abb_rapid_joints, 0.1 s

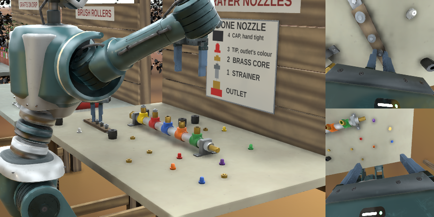R joints 134 55 -106 117 -58 97 -119, 353 -220 315, 0 0 -100, 0 -100 0, 110. L joints 92 88 -111 111 -98 72 -104, 351 441 34, 1 1 -100, -78 62 0, 18. Torso joints 387. Base. Camera -441 -1351 499, 52 83 -21, 85 -53 0
T_ROB_R: MoveAbsJ [134.3,54.6,-106.1,116.9,-58.5,97.3,-119.3], vmax, fine, tool0;
T_ROB_R: g_MoveTo 110.0;
T_ROB_L: MoveAbsJ [92.1,87.6,-111.3,110.7,-97.5,72.0,-104.0], vmax, fine, tool0;
T_ROB_L: g_MoveTo 17.6;
Set_torso [387.4];
Set_base [0.0,0.0,0.0];

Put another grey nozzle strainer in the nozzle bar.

T_ROB_L: MoveAbsJ [92.2,87.6,-111.2,110.7,-97.5,72.2,-104.0], vmax, fine, tool0;
T_ROB_L: g_MoveTo 0.2;
Set_base [-0.1,0.0,0.0];
